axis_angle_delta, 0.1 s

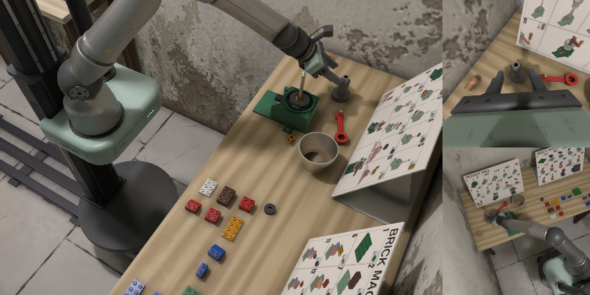R 599 442 885, 63 39 -67, 53 -85 0, 55. Camera 787 -477 1765, -32 48 -82, 86 51 -3

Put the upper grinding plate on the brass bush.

position: 0.0 0.0 0.0
